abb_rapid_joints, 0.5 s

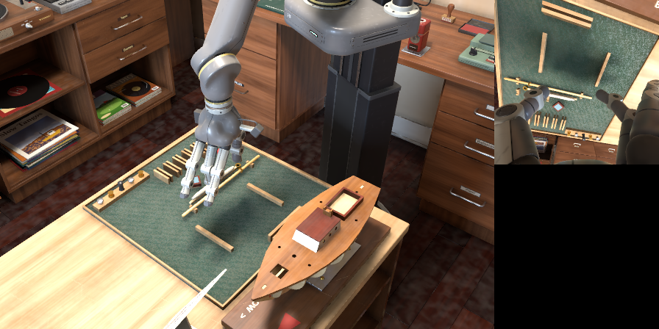R joints -38 43 -10 106 7 36 -28, 514 270 981, 1 3 -100, 82 58 2, 86, tips 0 -63 176, 30 122 159, 0 46 176, -30 124 157. Torso joints 927. Base. Camera 888 1158 1806, -34 -69 -64, -89 46 -2
MoveAbsJ [-37.6,43.5,-9.9,105.8,6.8,36.5,-28.1], vmax, fine, tool0;
g_MoveTo 85.8;
Set_thumb [0.0,-62.8,175.6];
Set_index [30.3,122.2,159.3];
Set_middle [0.0,46.3,176.1];
Set_ring [-30.3,124.3,156.9];
Set_torso [926.5];
Set_base [0.0,0.0,0.0];

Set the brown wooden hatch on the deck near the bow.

MoveAbsJ [-30.3,52.5,-15.8,107.9,25.9,26.8,-11.4], vmax, fine, tool0;
g_MoveTo 52.3;
Set_thumb [0.0,-42.7,166.8];
Set_index [30.3,124.8,156.8];
Set_middle [0.0,30.3,159.7];
Set_ring [-30.3,123.9,157.3];
Set_torso [927.6];
